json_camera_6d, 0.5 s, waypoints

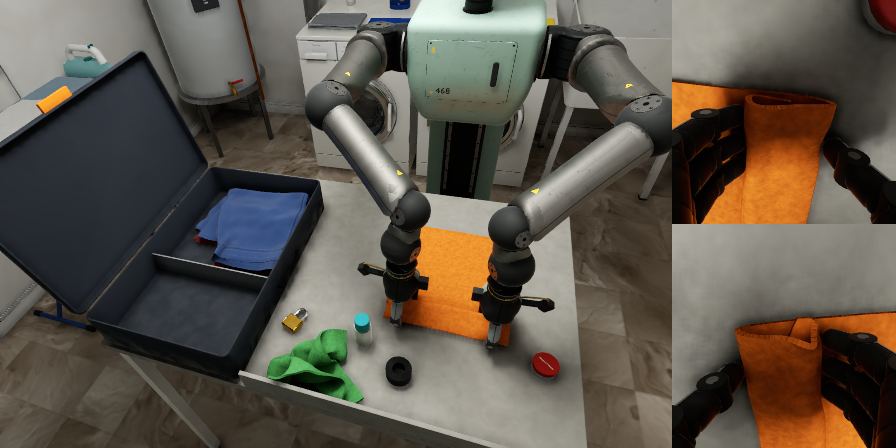R 152 191 975, 12 65 75, 31 -74 60, 59, tips 0 -40 145, 23 37 146, 0 37 147, -23 37 146. L 340 223 914, 13 65 75, -31 75 -59, 59, tips 0 39 145, 23 -37 147, 0 -37 147, -23 -37 147. Base. Camera 853, -10 -71 -70
{"right": {"position": [0.152, 0.191, 0.975], "rotation": [-0.944, -0.157, 0.291, 0.307, -0.741, 0.597], "gripper": 0.059, "thumb": [0.000, -0.040, 0.145], "index": [0.023, 0.037, 0.146], "middle": [0.000, 0.037, 0.147], "ring": [-0.023, 0.037, 0.146]}, "left": {"position": [0.340, 0.223, 0.914], "rotation": [0.941, 0.155, -0.300, -0.310, 0.748, -0.587], "gripper": 0.059, "thumb": [0.000, 0.039, 0.145], "index": [0.023, -0.037, 0.147], "middle": [0.000, -0.037, 0.147], "ring": [-0.023, -0.037, 0.147]}, "base": [0.000, 0.000, 0.000]}

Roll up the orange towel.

{"right": {"position": [0.150, 0.197, 0.970], "rotation": [-0.944, -0.157, 0.289, 0.306, -0.744, 0.594], "gripper": 0.026, "thumb": [0.000, -0.023, 0.145], "index": [0.023, 0.022, 0.146], "middle": [0.000, 0.021, 0.147], "ring": [-0.023, 0.021, 0.147]}, "left": {"position": [0.337, 0.227, 0.908], "rotation": [0.941, 0.156, -0.301, -0.311, 0.747, -0.587], "gripper": 0.011, "thumb": [0.000, 0.007, 0.137], "index": [0.023, -0.015, 0.143], "middle": [0.000, -0.016, 0.143], "ring": [-0.023, -0.015, 0.144]}, "base": [0.000, 0.000, 0.000]}
